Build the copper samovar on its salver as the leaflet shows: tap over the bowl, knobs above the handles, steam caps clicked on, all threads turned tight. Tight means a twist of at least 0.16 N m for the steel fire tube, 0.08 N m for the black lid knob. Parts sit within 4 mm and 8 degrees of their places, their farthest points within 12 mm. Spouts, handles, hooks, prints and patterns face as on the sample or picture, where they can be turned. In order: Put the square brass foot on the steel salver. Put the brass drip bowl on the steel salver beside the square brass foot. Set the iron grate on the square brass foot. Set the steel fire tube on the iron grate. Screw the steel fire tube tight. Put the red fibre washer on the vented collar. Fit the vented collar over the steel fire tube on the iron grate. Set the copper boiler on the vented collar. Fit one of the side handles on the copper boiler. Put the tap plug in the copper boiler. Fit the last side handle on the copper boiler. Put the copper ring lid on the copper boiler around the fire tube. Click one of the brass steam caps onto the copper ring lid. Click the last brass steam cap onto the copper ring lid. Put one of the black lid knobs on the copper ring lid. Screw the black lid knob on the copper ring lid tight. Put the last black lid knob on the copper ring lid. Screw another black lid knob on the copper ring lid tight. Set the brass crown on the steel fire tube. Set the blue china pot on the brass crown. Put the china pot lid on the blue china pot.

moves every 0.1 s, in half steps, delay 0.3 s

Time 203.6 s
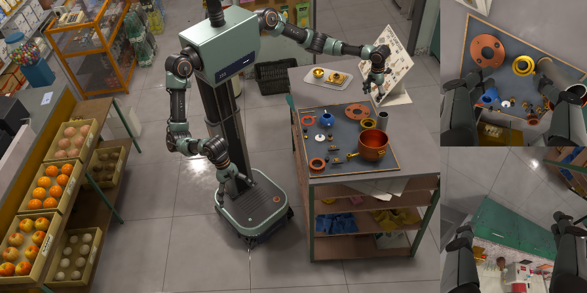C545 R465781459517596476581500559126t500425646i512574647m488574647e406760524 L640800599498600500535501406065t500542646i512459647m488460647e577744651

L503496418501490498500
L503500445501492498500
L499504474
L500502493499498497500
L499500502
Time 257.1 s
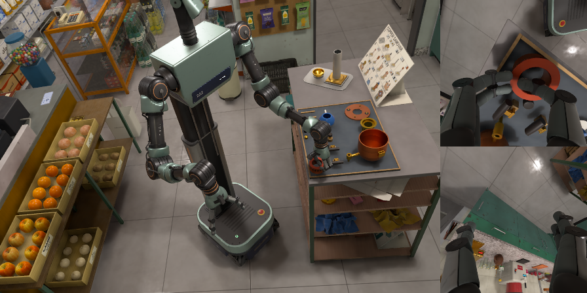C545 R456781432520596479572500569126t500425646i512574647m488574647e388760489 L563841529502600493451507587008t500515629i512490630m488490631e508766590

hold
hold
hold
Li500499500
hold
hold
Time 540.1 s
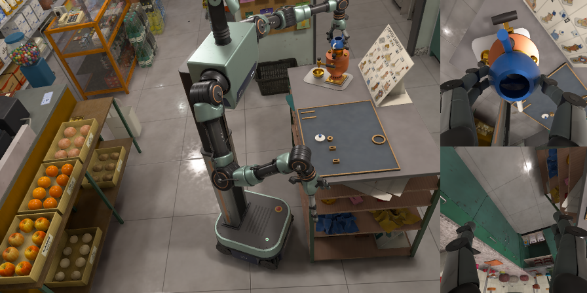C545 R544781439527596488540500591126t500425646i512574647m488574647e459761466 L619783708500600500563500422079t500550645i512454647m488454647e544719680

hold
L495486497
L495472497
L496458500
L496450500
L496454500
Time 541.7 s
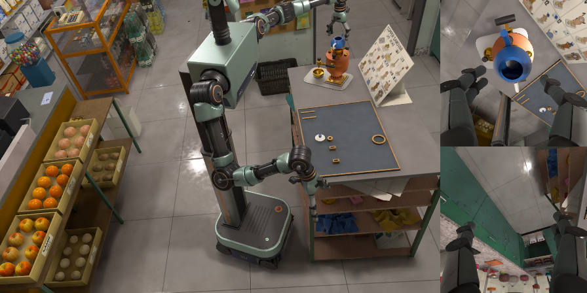C545 R544781439527596488540500591126t500425646i512574647m488574647e459761466 L619771705499600500563501422087t500552646i512448647m488448647e543713684

L464524387502512508500t500498500i500512500m500512500
L460538389500512504500t500496500i500512500m500512500
L457548397497512501500t500489500i500512500m500512500
L452556398496512500500t500488500i500505500m500505500
L450558402496512500500t500488500i500505500m500505500
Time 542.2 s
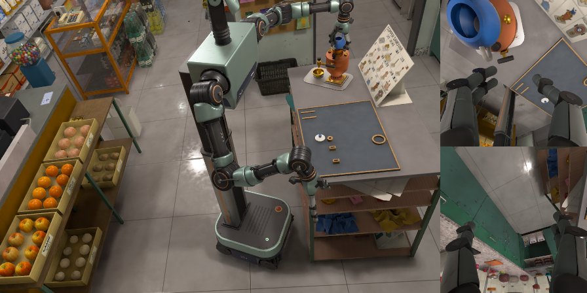C545 R544781439527596488540500591126t500425646i512574647m488574647e459761466 L614774679490599504555509417057t500541646i512466647m488467647e540714685

L450558402497512498500t500497499i500503499m500503499
L452558405497512498500t500491497i500511498m500511498
L451560403497512498500t500497499i500502499m500502499
L453558404497512498500t500488497i500507498m500507498
L453556404498512496500t500500501i500497501m500497501
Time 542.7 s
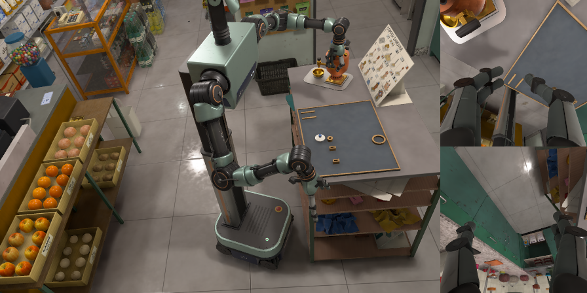C545 R544781439527596488540500591126t500425646i512574647m488574647e459761466 L602789653492600503546507411035t500528645i512476646m488476646e535723685

L451558403498512496500t500498500i500503500m500502500
L450560402498512496500t500504502i500497501m500496501
L451558403498514496500i500498501m500497501
L453558404499514497500i500497501
L451560403499512497500
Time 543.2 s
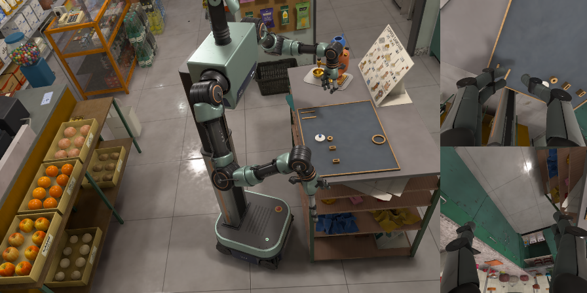C545 R544781439527596488540500591126t500425646i512574647m488574647e459761466 L591806627494600501536503407024t500521644i512480646m488481646e527749670

L453560404498512496500
L455560405498514496500
L458560411499514497500
L460560420499512497500
L470546442500508496500
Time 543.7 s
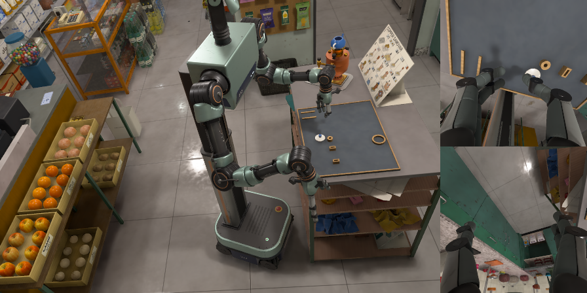C545 R544781439527596488540500591126t500425646i512574647m488574647e459761466 L579822601497600500524501403029t500523645i512478647m488478647e511770640

L481534463499506497500
L490518485
L496508495
L497500501498500499500
hold
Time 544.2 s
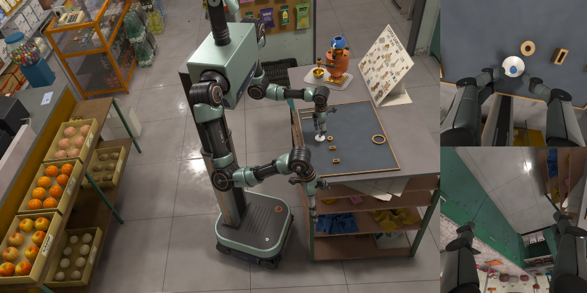C545 R543781438527596488540500591126t500425646i512574647m488574647e459761466 L572834584499600501516501401029t500523645i512478647m488478647e500774617

L499498502
hold
hold
hold
L500500504
L501500505
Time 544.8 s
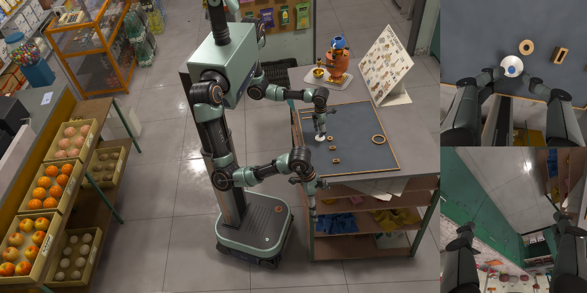C545 R543781439527596488540500591126t500425646i512574647m488574647e459761466 L572835584500600500515500401029t500523645i512478647m488478647e499774616

L501500505
hold
hold
L499514502
L501528503501502498500
L500532504
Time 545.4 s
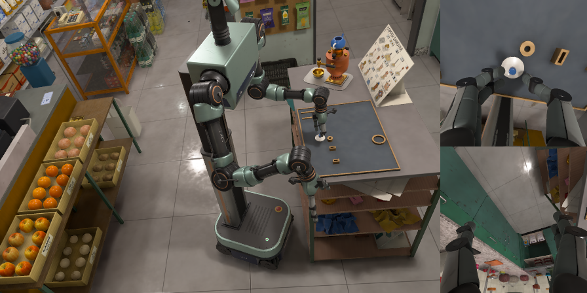C545 R543781439527596488540500591126t500425646i512574647m488574647e459761466 L572835585500600500515500401029t500523645i512478647m488478647e499774617

L499528502
L499518502
hold
hold
hold
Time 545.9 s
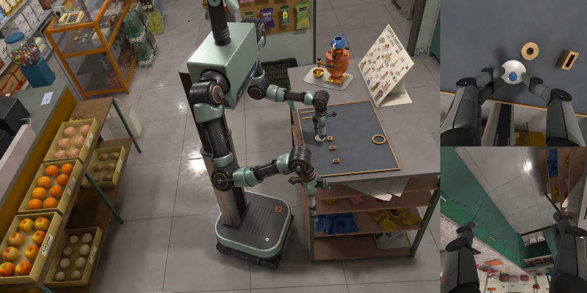C545 R544781439527596488540500591126t500425646i512574647m488574647e459761466 L572841585500600500515500401029t500523645i512478647m488478647e500774617

Lt500496500i500505500m500505500
hold
Lt500496500i500505500m500505500
Lt500496500i500505500m500505500
Lt500496500i500505500m500505500
Lt500496500i500505500m500505500
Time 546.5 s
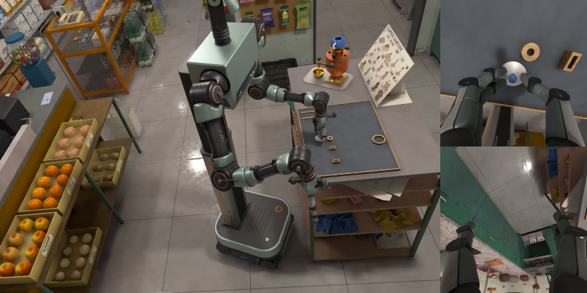C545 R543781439527596488540500591126t500425646i512574647m488574647e459761466 L572842585500600500515500401022t500520645i512482647m488481647e500774617

Lt500496500i500505500m500505500
Lt500496500i500505500m500505500
Lt500496500i500505500m500505500
Lt500501500i500505500m500501500
Lt500501500i500505500
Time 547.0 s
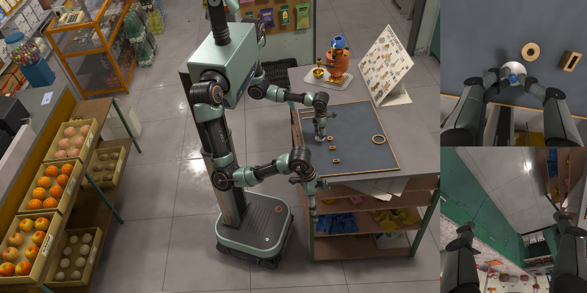C545 R543781439527596488540500591126t500425646i512574647m488574647e459761466 L572842585500600500515500401010t500515645i512488647m488488647e500774617

Lt500497499i500501499m500504498
Lt500492498i500502499m500506498
Lt500493498i500501499
Lm500505499
Li500502499m500505498
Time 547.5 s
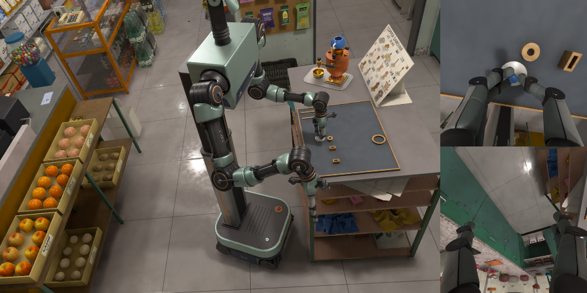C545 R543781439527596488540500591126t500425646i512574647m488574647e459761466 L572842585500600500515500401007t500515646i512493647m488489647e500774617

hold
hold
L498480503
L500460507500498500500
L508442521500494500500m500506498
L519428542499490502500t500494498
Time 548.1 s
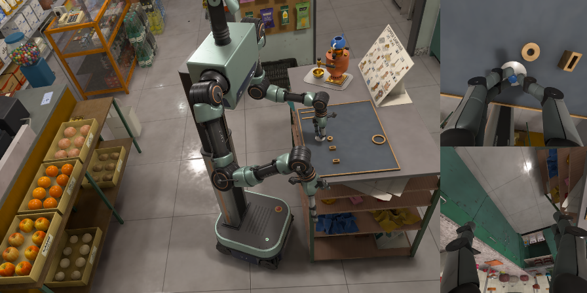C545 R544781439527596488540500591126t500425646i512574647m488574647e459761466 L572842585500600500515500401005t500513646i512492647m488489647e500774617

L531426565501486503500
L539428582501482503500i500503499
L543434591501482503500t500494497i500503498
L545436595501484503500m500507497
L546438598501484503500
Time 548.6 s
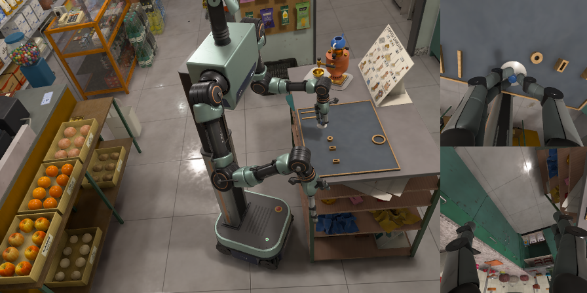C545 R543781438527596488540500591126t500425646i512574647m488574647e459761466 L577825595499600501523501403005t500513646i512492647m488489647e504773626

L544440597501482503500i500503499
L544440597501482503500
L546440598499482502500
L546442598499482502500
L546440598501482503500
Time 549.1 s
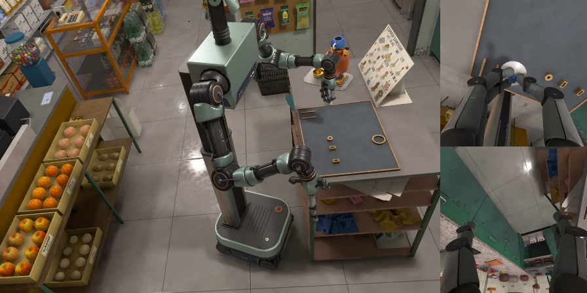C545 R544781439527596488540500591126t500425646i512574647m488574647e459761466 L589809620497600501538502408005t500513645i512493646m488489647e521761657

L545440595502484501500
L545438595502484501500
L543440594502484501500
L543440594502484501500
L544438597502484501500
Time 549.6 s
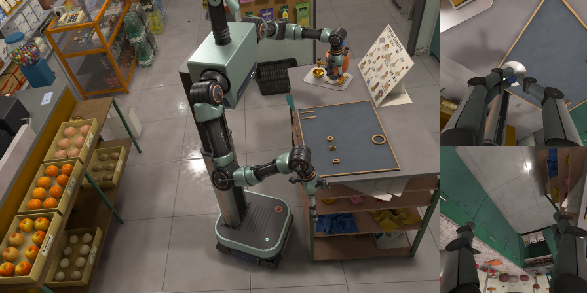C545 R544781439527596488540500591126t500425646i512574647m488574647e459761466 L601794646495600501553503415005t500513645i512493646m488489647e532733680

L543436599502484501500
L539438598503482499500
L535440596503482499500
L529444599502482497500
L522448602500482496500
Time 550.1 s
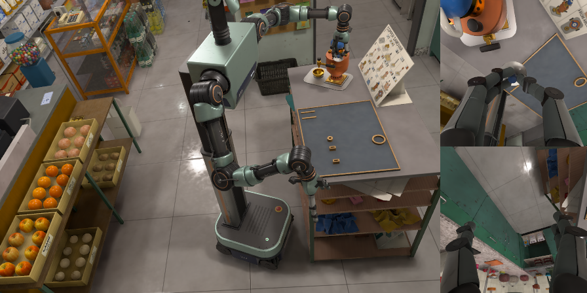C545 R544781439527596488540500591126t500425646i512574647m488574647e459761466 L613778672494600501565505424005t500513645i512493646m488489647e538716686

L514464604501482494500
L509482601501484494500
L502502574503488495500
L500510547503492495500
L498508522502494497500
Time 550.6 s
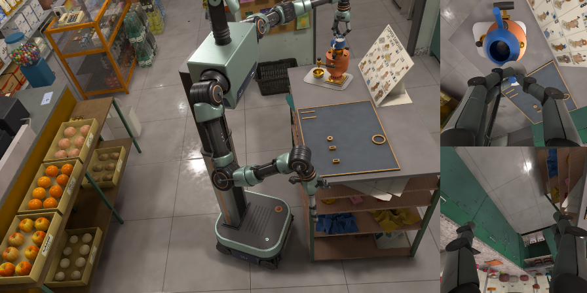C545 R544781439527596488540500591126t500425646i512574647m488574647e459761466 L620766699497600500577502436005t500513645i512493646m488489647e543713683

L497502510
hold
L497498498
hold
hold
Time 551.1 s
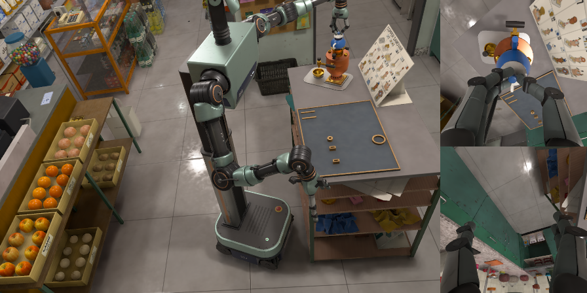C545 R544781439527596488540500591126t500425646i512574647m488574647e459761466 L621768709499600500581501441005t500513645i512493646m488489647e546713681

hold
hold
L495496497
L491494495
hold
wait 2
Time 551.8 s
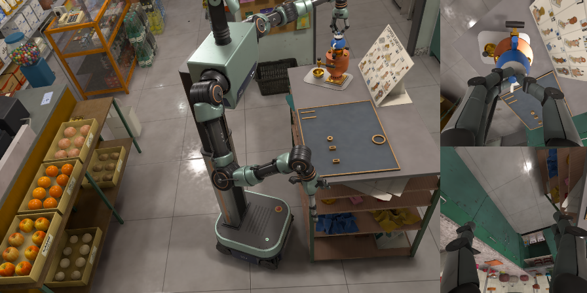C545 R544781439527596488540500591126t500425646i512574647m488574647e459761466 L621768709499600500581501441005t500513645i512493646m488489647e546714681

hold
hold
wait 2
L497504498
L498512499
L498514499
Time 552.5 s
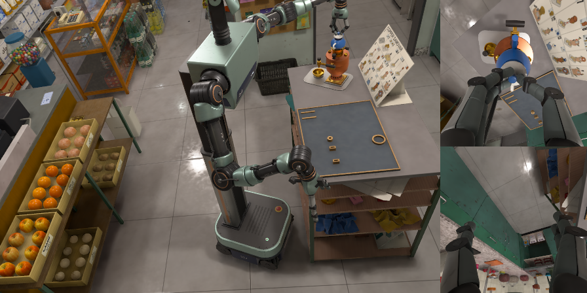C545 R544781439527596488540500591126t500425646i512574647m488574647e459761466 L620768708499600500581501441005t500513645i512493646m488489647e545713682

L498512499
L496506500
hold
hold
hold
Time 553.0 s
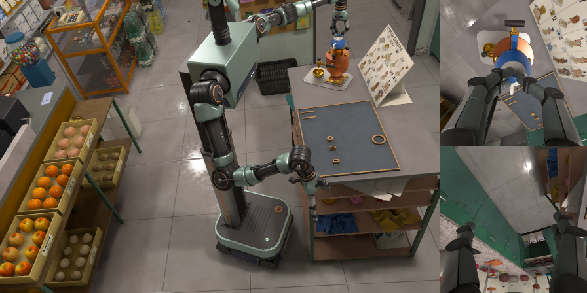C545 R544781439527596488540500591126t500425646i512574647m488574647e459761466 L621771708499600500581501441005t500513645i512493646m488489647e546715681

Lt500497499i500501500m500504499
L497496498t500501500i500501500m500501500
Lt500502500i500498500m500498500
Lt500503500i500497500m500497500
Lt500503500i500495500m500496500
Lt500507500i500489500m500492500
Lt500505500
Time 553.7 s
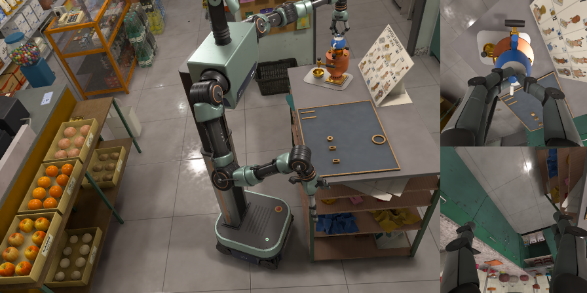C545 R544781439527596488540500591126t500425646i512574647m488574647e459761466 L621771708499600500581501441007t500514645i512493646m488488647e546715681

hold
L496494500t500502500i500495500m500497499
L496480500t500510500i500489500m500490499
L496462495t500518500i500481500m500482499
L498448480499500502500m500484500
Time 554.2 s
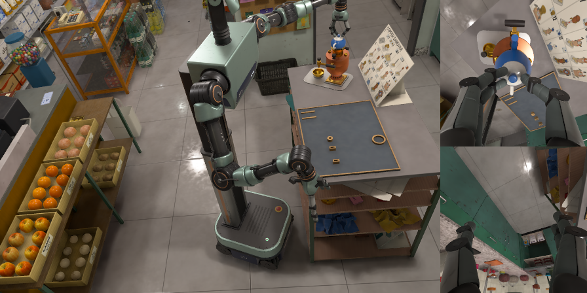C545 R544781439527596488540500591126t500425646i512574647m488574647e459761466 L621771708499600500581501441023t500521645i512482646m488480647e546715681

L499444460i500489500
L501454428
L500470404
L496484390
L494492386
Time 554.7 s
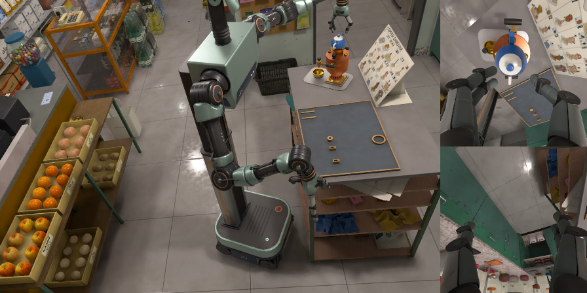C545 R544781439527596488540500591126t500425646i512574647m488574647e459761466 L621762705499600500580501441057t500538645i512464646m488464646e546712682

L494502391
L494508403
L494512429
L495510455
L495506478
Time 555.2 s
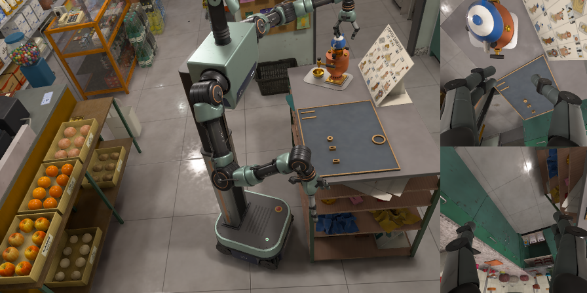C545 R544781439527596488540500591126t500425646i512574647m488574647e459761466 L622758677499600501581502441059t500539645i512462646m488463646e545715682

L495502490
L495500497501500498500
hold
L497496501
hold
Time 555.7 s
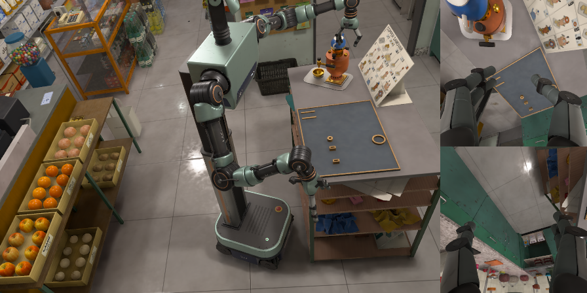C545 R544781439527596488540500591126t500425646i512574647m488574647e459761466 L622761666498600500581501441059t500539645i512462646m488463646e546720679

hold
hold
hold
hold
hold
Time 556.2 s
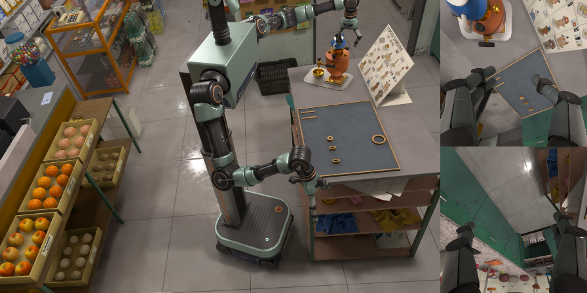C545 R544781439527596488540500591126t500425646i512574647m488574647e459761466 L622761666499600501581501441059t500539645i512462646m488463646e546720679

hold
hold
hold
hold
hold
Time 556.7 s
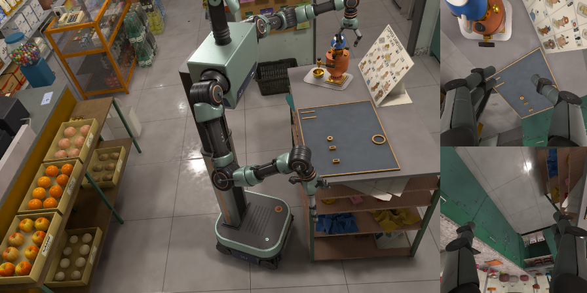C545 R544781439527596488540500591126t500425646i512574647m488574647e459761466 L622761666499600501581501441059t500539645i512462646m488463646e546720679

done
